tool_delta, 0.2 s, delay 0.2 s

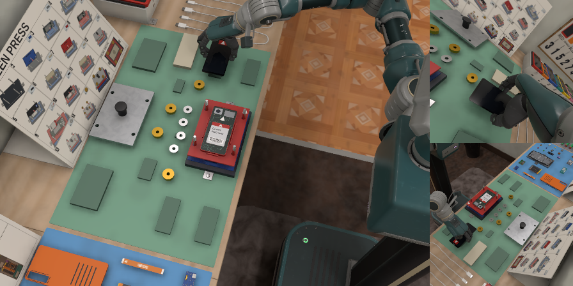R 33 1000 853, 0 100 1, -97 0 26, 59, tips 15 10 124, 24 84 125, 6 84 125, -10 41 57, -22 41 52. Base. Camera 1051, 2 87 49, 100 -2 0

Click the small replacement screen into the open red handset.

R559484446500498499485t501511500i500495500m500494499r499500500l500501499 B500500500
